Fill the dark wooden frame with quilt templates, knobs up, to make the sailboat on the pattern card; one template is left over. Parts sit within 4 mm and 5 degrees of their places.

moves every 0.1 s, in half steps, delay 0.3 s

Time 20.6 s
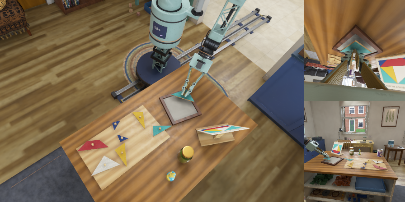C560 R576755415464571440586500449009e605577469

R497518502
R498518501
R498518501
R500516500
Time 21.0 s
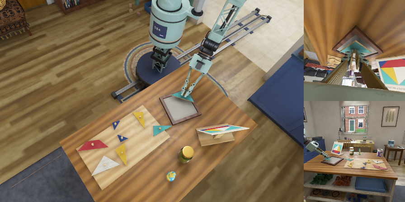C560 R576757415465572440586500449009e604577468

R500512500
R501510502
R500510504
R503508505
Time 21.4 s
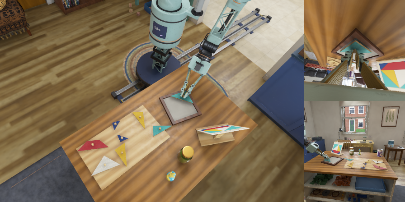C560 R575760415465572440586500449009e605581465

R503506505
R503504505
hold
R501502502
